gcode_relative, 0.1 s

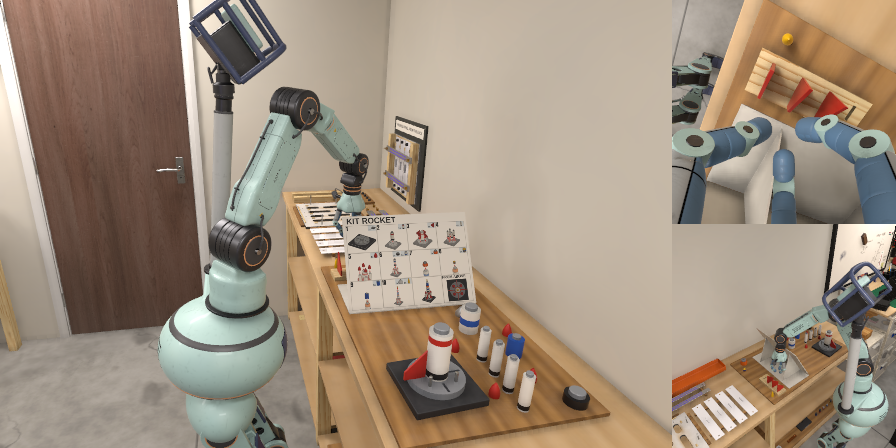R 363 315 1042, -1 7 -100, 100 -7 -2, 22, tips 0 -19 146, 16 9 147, -16 9 147. Base. Camera -28 -1072 1595, 23 91 -34, 97 -23 2

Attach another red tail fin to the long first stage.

G91 G1 X6.1 Y-0.8 Z-17.1 A0.3 B-0.4 C0.7 S21.6
